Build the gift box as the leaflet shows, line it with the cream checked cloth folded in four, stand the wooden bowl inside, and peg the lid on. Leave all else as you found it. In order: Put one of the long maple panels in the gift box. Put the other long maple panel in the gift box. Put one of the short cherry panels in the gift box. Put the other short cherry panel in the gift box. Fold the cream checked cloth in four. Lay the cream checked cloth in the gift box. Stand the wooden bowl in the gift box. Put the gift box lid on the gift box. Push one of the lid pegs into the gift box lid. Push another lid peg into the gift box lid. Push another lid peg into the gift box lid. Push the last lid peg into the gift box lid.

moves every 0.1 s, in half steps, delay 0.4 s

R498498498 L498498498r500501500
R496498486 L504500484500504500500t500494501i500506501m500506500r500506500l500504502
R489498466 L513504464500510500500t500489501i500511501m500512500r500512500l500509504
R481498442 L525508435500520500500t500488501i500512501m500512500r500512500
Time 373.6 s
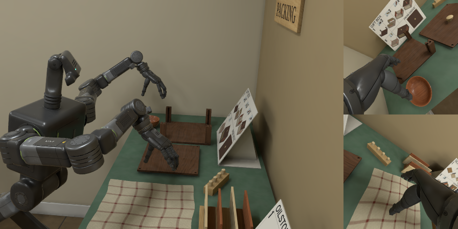C518 R494653574500600500595500469096t515488623i521606624m504606625r487607622l472604602e439616509 L478639755500600500405500531096t515512623i521394624m504394625r487393622l472396602e396629738

R476500423 L534514411500526500500t500488500i500512500m500512500r500512500
R476500423 L540518397500530500500t500488500i500511500m500512500r500512500l501505503
R478498434 L542518395500532500500t500488500i500511500m500512500r500512500l501510503
R485498458 L542518395500532500500t500488500i500511500m500512500r500512500l500515503
R492498480 L544520395500532500500t500489500i500511500m500512500r500512500l500515501
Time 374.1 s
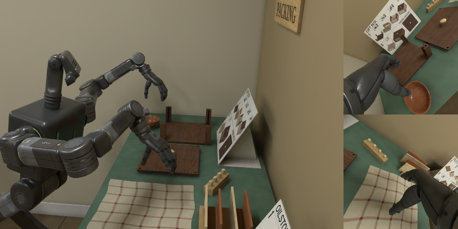C518 R491652564500600500595500469096t515488623i521606624m504606625r487607622l472604602e433617500 L482641743500600500409500542075t515498624i521409626m504408625r488408622l472404606e397630739

L542520395498532498500t500490500i500512500m500512500r500512500l500512500
L542520393498532498500t500491500i500512500m500512500r500512500l500511500
R500498498 L540518393500532500500t500491500i500506500m500505500r500505500l500510500
L540518393500532500500t500497500i500505500m500505500r500504500l500505500
L540518395500532500500t500496500l500503500
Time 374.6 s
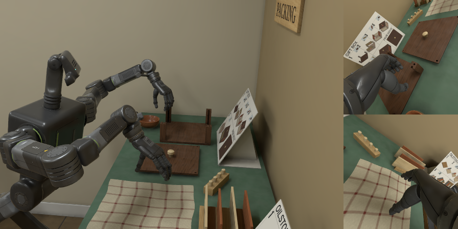C518 R488653555500600500595500469096t515488623i521606624m504606625r487607622l472604602e427618493 L493647717500600500425500566039t515481624i521427626m504427625r488427622l472424609e407630739

L540516397500530498500t500497499i500503499m500502499
L536514409500528500500t501490498i500505498m500503499
L528512425498522500500t500498500i500501500m500501500
L517506452498514500500i500498501m500499501
L505502478
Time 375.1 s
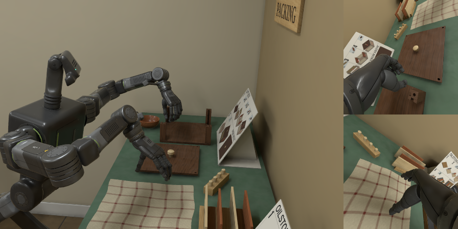C518 R488653555500600500595500469096t515488623i521606624m504606625r487607622l472604602e427618493 L503652690500600501445499584022t515472624i521436626m504436625r488435622l472433609e425629737

Lm500499500
L496498500500500498500
Lt500501500
hold
hold
